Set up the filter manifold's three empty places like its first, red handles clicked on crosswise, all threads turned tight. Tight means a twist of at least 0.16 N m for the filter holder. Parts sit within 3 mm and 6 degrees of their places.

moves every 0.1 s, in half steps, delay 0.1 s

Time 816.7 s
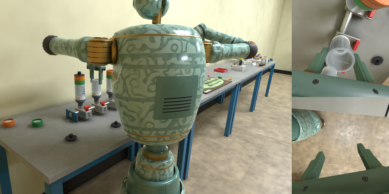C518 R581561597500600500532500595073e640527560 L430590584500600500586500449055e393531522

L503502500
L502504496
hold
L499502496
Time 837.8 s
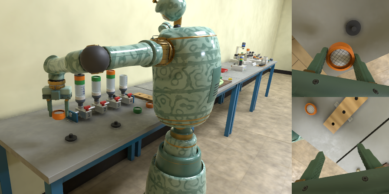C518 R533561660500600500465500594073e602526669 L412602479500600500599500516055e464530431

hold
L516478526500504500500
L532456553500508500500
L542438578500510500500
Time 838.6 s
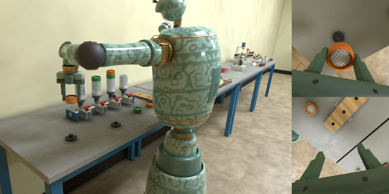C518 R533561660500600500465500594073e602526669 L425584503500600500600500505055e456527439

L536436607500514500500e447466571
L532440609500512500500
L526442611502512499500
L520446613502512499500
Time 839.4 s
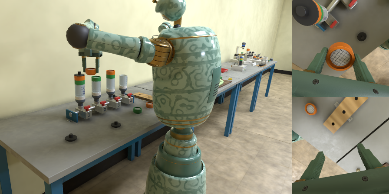C518 R533561661500600500465500594073e602526669 L433563547501600499599499487055e438513479

L491516621501514502500
L487542614503514500500
L483554605503512500500
L484550582501508502500
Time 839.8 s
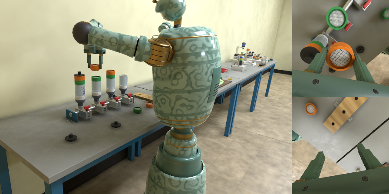C518 R533561661500600500465500594073e602526669 L431567572501600499598499478055e438516503

L487540558501506502500
L492522530
hold
L496500498
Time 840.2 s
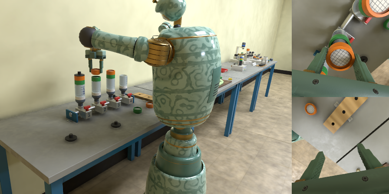C518 R533561661500600500465500594073e602526669 L429574583500600500597500474055e439519511

hold
hold
L501504502
L501508502
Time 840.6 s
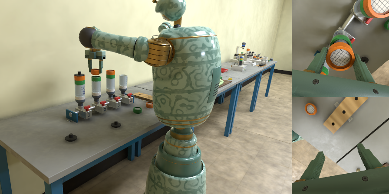C518 R533561661500600500465500594073e602526669 L429574583500600500597500474055e439519511

L502510503
L502510503
L502512503
L501512502
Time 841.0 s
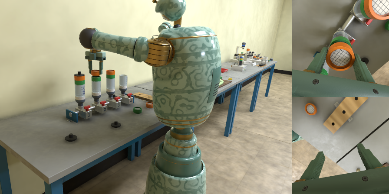C518 R533561661500600500465500594073e602526669 L429576583500600500597500474055e439520512

L500510500
L500508500
L500508497
L502506496
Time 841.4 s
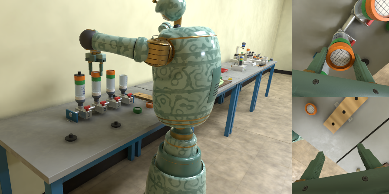C518 R533561661500600500465500594073e602526669 L429579584500600500597500474055e439522512

L502508499
L502510499
L502498499
hold
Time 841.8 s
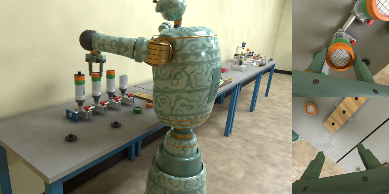C518 R533561661500600500465500594073e602526669 L429579583500600500597500474055e439522512

hold
hold
hold
hold
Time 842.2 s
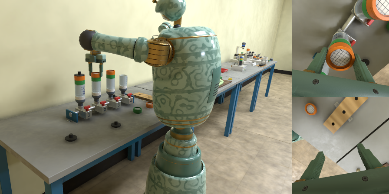C518 R533561661500600500465500594073e602526669 L429579583500600500597500474055e439522512

L500500500500500500515
hold
hold
hold
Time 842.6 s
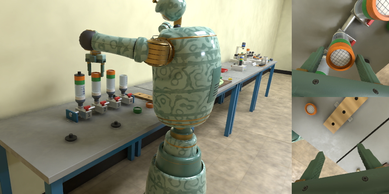C518 R533561661500600500465500594073e602526669 L429579583500600500597500474070e439522512

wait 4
L502498496
hold
hold
hold
L503464493
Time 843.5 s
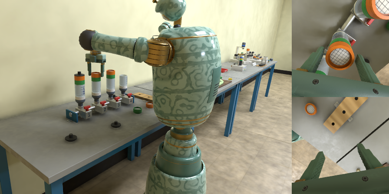C518 R533561661500600500465500594073e602526669 L429579583500600500597500474070e439522512

L506430481500500500493
L515422448
L524440412500500500486
L526460384
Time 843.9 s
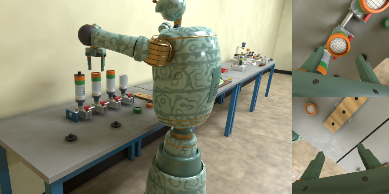C518 R533561661500600500465500594073e602526669 L432565573500600500597500474070e438514501

L523482372500502500479
L517518371
L509552377499500498493
L499578384
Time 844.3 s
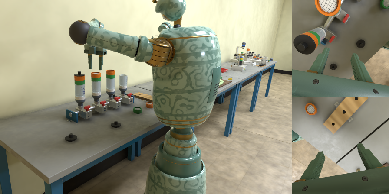C518 R533561661500600500465500594073e602526669 L436566550499600501596501473042e439516475

L494586390
L489588393
L483588395
L476592400
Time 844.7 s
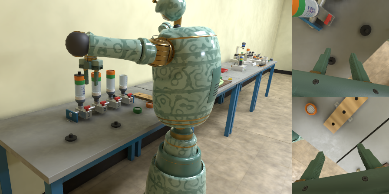C518 R533561661500600500465500594073e602526669 L434586525500600501597500474042e445525454

L473592402498500501497
L467594404
L462594407
L459596414
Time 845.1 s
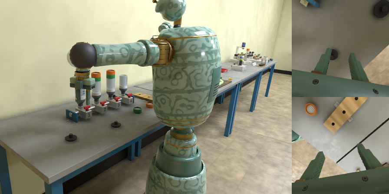C518 R533561661500600500465500594073e602526669 L427606505500600500596500474039e454532441

L460594421
L469582441
L479564463
L490536485
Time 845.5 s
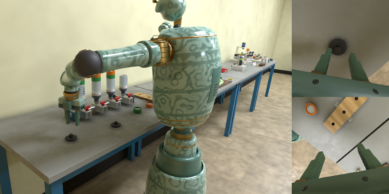C518 R533561660500600500465500594073e602526669 L420624492500600500596500474039e456537439

L497512495500502500500
L500500500
hold
hold
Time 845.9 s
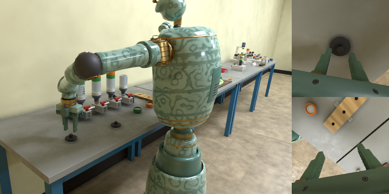C518 R533561661500600500465500594073e602526669 L420625492500600500596500473039e456537439

hold
hold
L501498502
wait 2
L500500500
hold
L500508500
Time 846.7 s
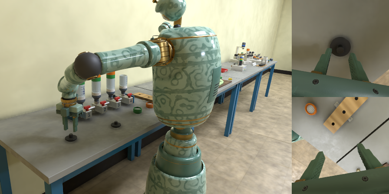C518 R533561661500600500465500594073e602526669 L420625492500600500596500473039e456538439

L500524500
L500534500
L500536500
L500528500
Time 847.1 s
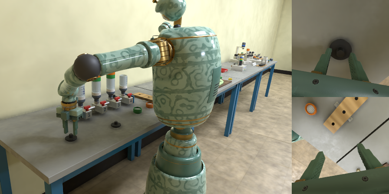C518 R533561661500600500465500594073e602526669 L419631492500600500596500473039e455540441

L502516499
L502506499
L502502499
hold
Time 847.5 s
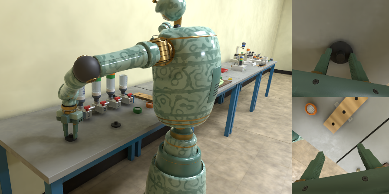C518 R533561661500600500465500594073e602526669 L420634492500600500596500473039e454541442

hold
L500500500500500500472
hold
hold
hold
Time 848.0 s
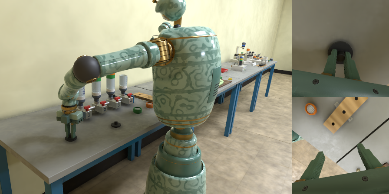C518 R533561661500600500465500594073e602526669 L420634492500600500596500473017e454541442

hold
L500498500501500502494
hold
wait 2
L507464510
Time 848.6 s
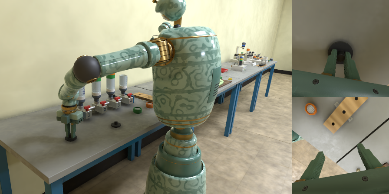C518 R533561661500600500465500594073e602526669 L419634492500600501596500473017e455541441

L514428524
L527404549
L538402569499500498500e486470512
L540404582e475472527
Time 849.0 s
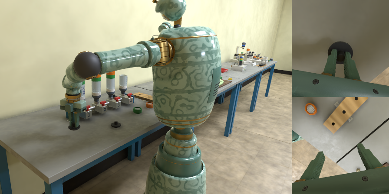C518 R533561661500600500465500594073e602526669 L426614503499600500596501473017e454536440

L538406586e469472536
L536406590
L532406592
L528410595
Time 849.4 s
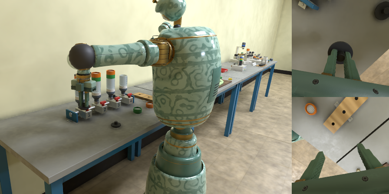C518 R533561661500600500465500594073e602527669 L432597519500600500596500473017e447530450

L523412596
L517414598
L512414601
L506418603
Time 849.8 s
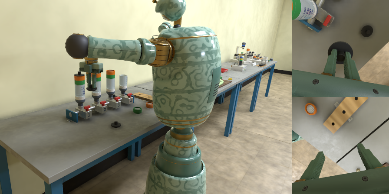C518 R533561661500600500465500594073e602526669 L435579540500600500596500473017e440522468

L500420605
L494426607
L487434611
L480464614501498502500
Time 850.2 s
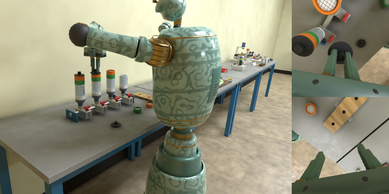C518 R533561661500600500465500594073e602526669 L434564562500600499596500473017e438513491

L473496612
L474522589
L480534558
L488526525
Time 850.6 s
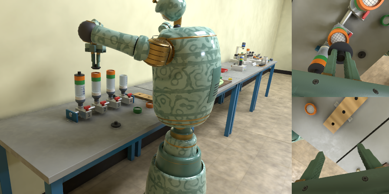C518 R533561661500600500465500594073e602527669 L430566581500600499597500474017e440513510

hold
L499502498
hold
hold
hold
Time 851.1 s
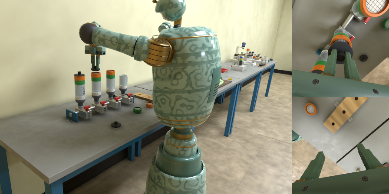C518 R533561661500600500465500594073e602526669 L429567582499600500597501474017e440514511

L500500497
L499500496
hold
hold
hold
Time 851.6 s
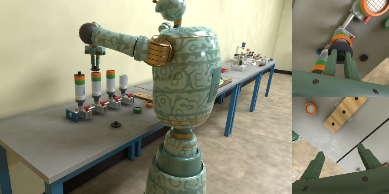C518 R533561661500600500465500594073e602526669 L429567582499600500597501474017e440515510

L501502502
L502506503
L502510503
L502510503
L502510503
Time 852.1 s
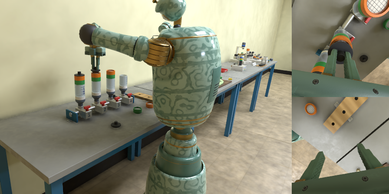C518 R533561661500600500465500594073e602527669 L429569583499600500597501474017e440516511

L502510503
L501510502
L502508499
L503506500
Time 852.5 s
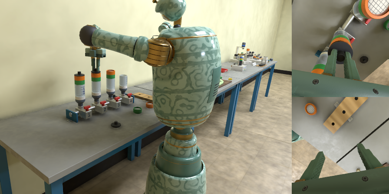C518 R533561661500600500465500594073e602526669 L429571583499600500597501474017e440517512

L503506500
L503508500
L502510499
L500498500
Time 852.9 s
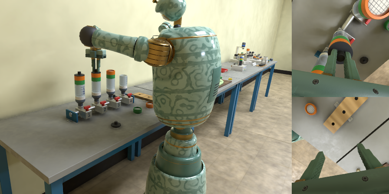C518 R533561661500600500465500594073e602526669 L430572583499600500597501474017e440518512

hold
hold
hold
hold
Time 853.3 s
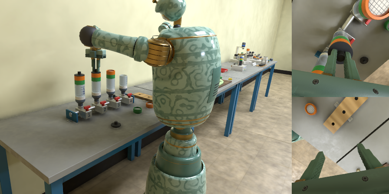C518 R533561661500600500465500594073e602527669 L429572583499600500597501474017e440517512

hold
L500500497500500500515
hold
hold
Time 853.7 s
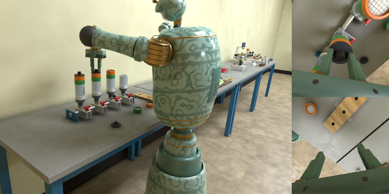C518 R533561661500600500465500594073e602526669 L429572583499600500597501474032e440517512

hold
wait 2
L507464493
L515434480500500500503
L539438451
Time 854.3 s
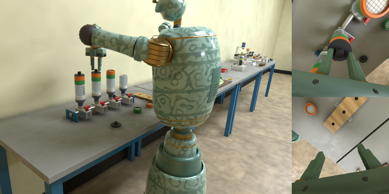C518 R533561661500600500465500594073e602526669 L432564580499600500597501474035e440513510

L561470423
L567520411499502498500
L564564414499502498505
L559596424
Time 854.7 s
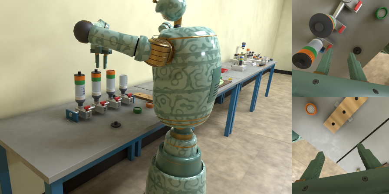C518 R533561661500600500465500594073e602526669 L445571563499600500596501473040e437515493

L557608431
L552614435
L550614436
L550614438
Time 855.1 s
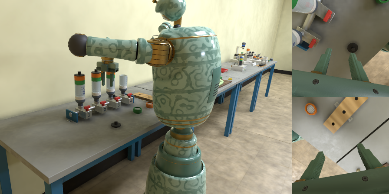C518 R533561661500600500465500594073e602527669 L454592551499600500596501473040e436529482

L549614441
L548614442
L544612445500502500500
L534594457
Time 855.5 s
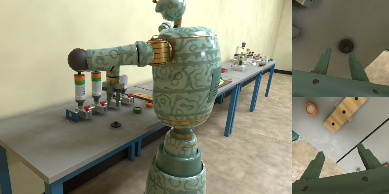C518 R533561661500600500465500594073e602526669 L465618538500600500596500472040e439543475

L521572473
L509540489
L504514495
hold
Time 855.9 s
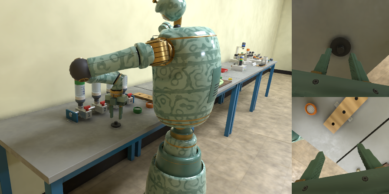C518 R533561661500600500465500594073e602526669 L467626536500600500596500472040e440548473

L500498500
hold
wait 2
L500498503
hold
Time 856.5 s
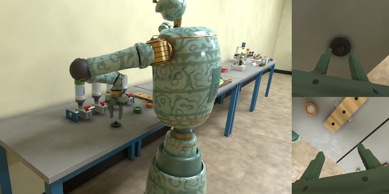C518 R533561661500600500465500594073e602526669 L467625536500600500596500472040e440548473

hold
hold
L500516497
L500532497
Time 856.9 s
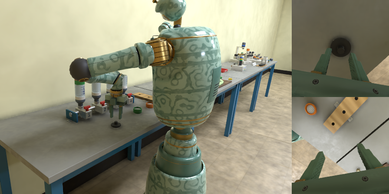C518 R533561661500600500465500594073e602526669 L467626536500600500596500472040e440549473

L500538497
L502532499
L502522499
L502512499
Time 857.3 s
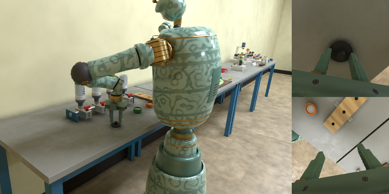C518 R533561661500600500465500594073e602527669 L467633536500600500596500472040e441553474

L500504500
hold
L500500500500500500471
hold
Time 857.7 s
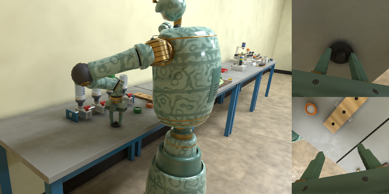C518 R533561661500600500465500594073e602526669 L467634536500600500596500472022e442553474

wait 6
L502500499
hold
hold
L499464508
L493426522
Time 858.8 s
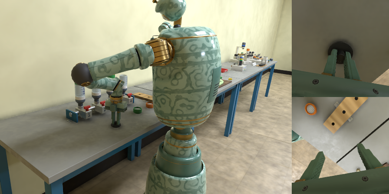C518 R533561661500600500465500594073e602527669 L467632536500600500596500472017e441552474

L486402544
L483396563
L479394575500502500500
L478394576
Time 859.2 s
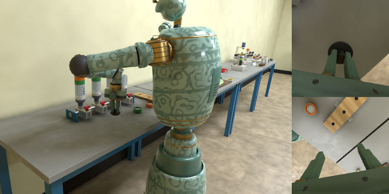C518 R533561661500600500465500594073e602526669 L463611548500600500596500472017e437541483

L479396578
L479398578
L477398579
L478400581500502500500
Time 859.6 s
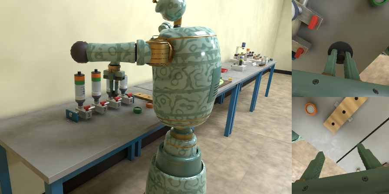C518 R533561661500600500465500594073e602526669 L458589565500600500596500471017e436528496

L478402584
L476404585
L475406586
L475416590502502499500
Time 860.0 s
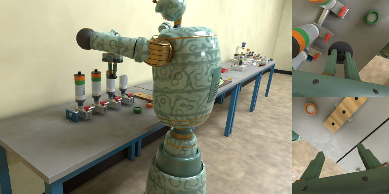C518 R533561661500600500465500594073e602526669 L454571580500600499596500470017e440515512

L473450597
L470488601
L475520583
L484532557
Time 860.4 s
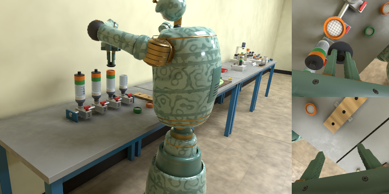C518 R533561661500600500465500594073e602526669 L449563600501600499595499469017e449512530

L491526526
L496512508
hold
hold
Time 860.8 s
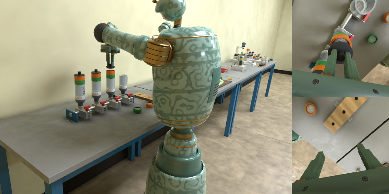C518 R533561661500600500465500594073e602526669 L447567606500600500595500469017e451514534

hold
L500504500
L501508502
L503510505
L503510505
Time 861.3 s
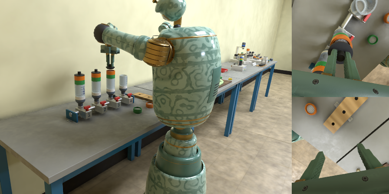C518 R533561661500600500465500594073e602526669 L447568606500600500595500470017e451515534

L503510505
L501510502
L500510500
L502508499
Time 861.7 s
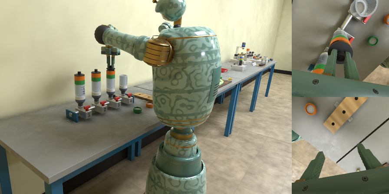C518 R533561661500600500465500594073e602526669 L447570607500600500595500469017e451516535

L502508499
L502508499
L499510498
L499510498
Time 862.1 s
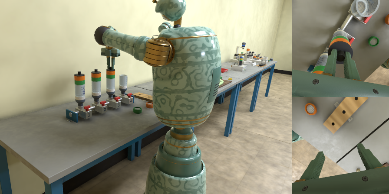C518 R533561661500600500465500594073e602526669 L447572607500600500595500469017e451517535

L502498499
hold
hold
hold
